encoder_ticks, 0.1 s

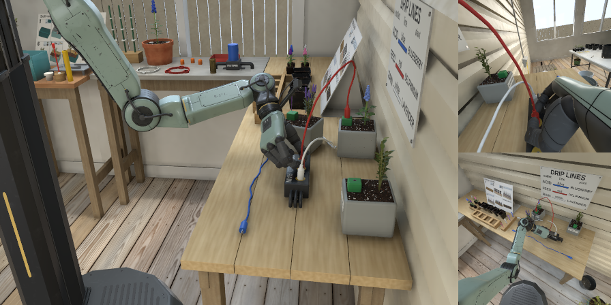R joints -3 18 83 -55 -94 135, 651 -175 861, 55 -41 -73, -57 -82 2, 3, tips 23 40 129, 24 70 130, 8 55 76, -14 52 67. Torso joints 640. Base. Camera 384 -1158 1385, 7 90 -43, 99 -10 -5
2013,2254,2998,1417,983,3583,3,23,40,129,24,70,130,8,55,76,-14,52,67,640,0,0,2048

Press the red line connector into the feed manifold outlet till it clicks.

2013,2254,2999,1418,983,3582,1,23,45,127,25,66,128,8,54,76,-14,52,67,640,0,0,2048
